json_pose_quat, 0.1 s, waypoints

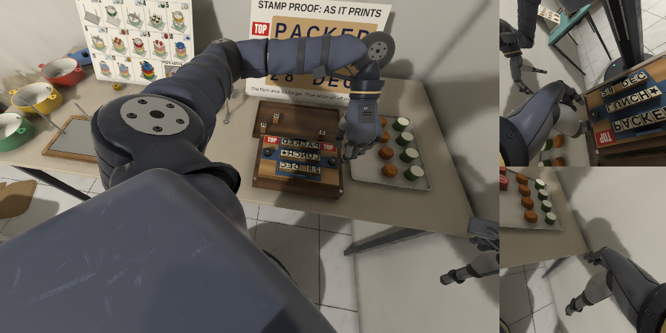R 458 -147 110, 0 0 -100, 100 0 0, 96, tips 15 -12 123, 21 106 124, 4 106 125, -13 107 122, -28 104 102. L 445 170 114, 1 0 -100, 55 83 0, 20, tips 15 -22 124, 15 -72 125, 6 -43 74, -10 -40 66, -21 -39 59. Base. Head 56 60. Camera 88 55 548, 28 41 -87, 83 -56 0
{"right": {"position": [0.458, -0.147, 0.110], "rotation": [0.000, -0.707, -0.707, 0.000], "gripper": 0.096, "thumb": [0.015, -0.012, 0.123], "index": [0.021, 0.106, 0.124], "middle": [0.004, 0.106, 0.125], "ring": [-0.013, 0.107, 0.122], "little": [-0.028, 0.104, 0.102]}, "left": {"position": [0.445, 0.170, 0.114], "rotation": [0.003, 0.289, 0.957, 0.001], "gripper": 0.020, "thumb": [0.015, -0.022, 0.124], "index": [0.015, -0.072, 0.125], "middle": [0.006, -0.043, 0.074], "ring": [-0.010, -0.040, 0.066], "little": [-0.021, -0.039, 0.059]}, "base": [0.000, 0.000, 0.000], "head": [0.977, 1.047]}

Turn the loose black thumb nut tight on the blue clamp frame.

{"left": {"position": [0.444, 0.170, 0.170], "rotation": [0.006, 0.284, 0.959, 0.001], "index": [0.015, -0.071, 0.125], "middle": [0.006, -0.044, 0.074], "ring": [-0.010, -0.040, 0.065]}, "head": [0.964, 1.044]}
